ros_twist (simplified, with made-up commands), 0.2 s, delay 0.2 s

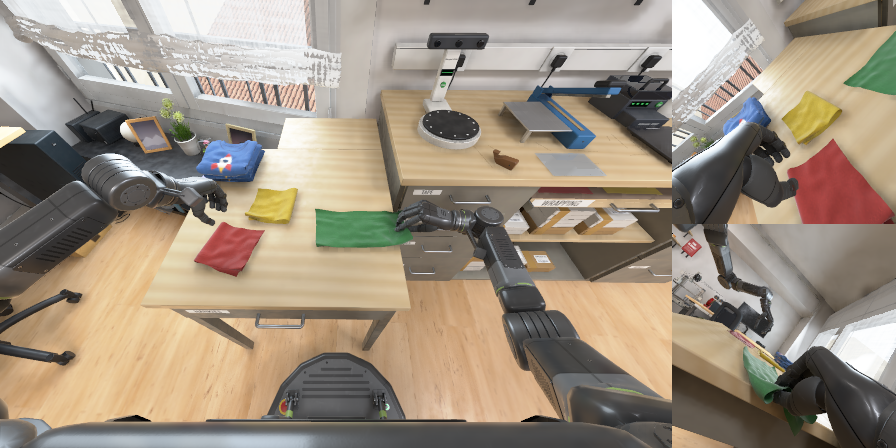R 503 -189 796, 12 75 -65, 10 64 76, 0, tips 16 39 125, 23 51 126, 4 47 126, -13 48 122, -27 49 109. L 478 306 889, 0 0 -100, -97 25 0, 31, tips 15 -24 124, 21 -69 125, 4 -70 125, -12 -70 122, -28 -73 109. Base. Head 0 49. Camera 104 1 1339, 60 0 -80, 0 -100 0

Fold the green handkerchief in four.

right_twist: {linear: {x: -0.001, y: 0.008, z: 0.055}, angular: {x: -0.17, y: 0.02, z: 0.00}}
right_gripper: {position: 0.000}
right_thumb: {thumb_x: 0.000, thumb_y: 0.000, thumb_z: 0.000}
right_index: {index_x: 0.000, index_y: 0.000, index_z: 0.000}
right_middle: {middle_x: 0.000, middle_y: 0.000, middle_z: 0.000}
right_ring: {ring_x: 0.000, ring_y: 0.000, ring_z: 0.000}
right_little: {little_x: 0.000, little_y: 0.000, little_z: 0.000}
left_twist: {linear: {x: 0.000, y: 0.000, z: 0.000}, angular: {x: 0.00, y: 0.00, z: 0.00}}
left_gripper: {position: 0.031}
left_thumb: {thumb_x: 0.000, thumb_y: 0.000, thumb_z: 0.000}
left_index: {index_x: 0.000, index_y: 0.000, index_z: 0.000}
left_middle: {middle_x: 0.000, middle_y: 0.000, middle_z: 0.000}
left_ring: {ring_x: 0.000, ring_y: 0.000, ring_z: 0.000}
left_little: {little_x: 0.000, little_y: 0.000, little_z: 0.000}
cmd_vel: {linear: {x: 0.000, y: 0.000}, angular: {z: 0.00}}
head: {pan: 0.00, tilt: 0.00}
